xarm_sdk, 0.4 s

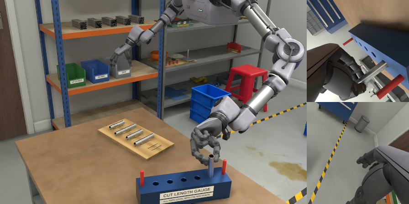R 322 -453 63, 0 0 -100, 100 0 0, 96, tips 15 -12 123, 26 105 124, 5 106 125, -16 106 122, -40 102 103. L 372 695 128, 24 95 -18, -95 27 18, 10, tips 15 -32 124, 21 -58 125, 5 -57 126, -12 -43 55, -28 -41 51. Base. Camera 789 1317 631, -33 -85 -41, -94 35 2
right.set_servo_cartesian([322.4, -452.5, 63.2, -180.0, 0.0, 90.0])
right.set_gripper_position(850)
right.move_thumb(15.0, -12.0, 123.1)
right.move_index(25.9, 105.4, 124.4)
right.move_middle(5.0, 106.3, 125.3)
right.move_ring(-16.1, 106.2, 121.7)
right.move_little(-39.7, 102.0, 103.2)
left.set_servo_cartesian([372.2, 695.4, 128.4, 135.3, 75.3, -149.8])
left.set_gripper_position(91)
left.move_thumb(14.8, -32.3, 124.3)
left.move_index(21.4, -58.1, 125.4)
left.move_middle(5.0, -57.1, 125.7)
left.move_ring(-11.8, -42.7, 55.4)
left.move_little(-27.9, -40.7, 50.6)
base.move(0.0, 0.0, 0.0)

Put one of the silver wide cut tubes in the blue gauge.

right.set_servo_cartesian([322.4, -452.7, 63.2, -180.0, 0.0, 90.0])
left.set_servo_cartesian([363.8, 688.1, 120.3, 121.5, 83.0, -163.1])
left.set_gripper_position(0)
left.move_thumb(15.8, -50.3, 118.4)
left.move_index(20.4, -49.0, 122.3)
left.move_middle(5.0, -47.1, 121.2)
left.move_ring(-11.7, -42.8, 55.3)
left.move_little(-27.7, -40.8, 50.5)
base.move(-0.1, -0.1, 0.0)
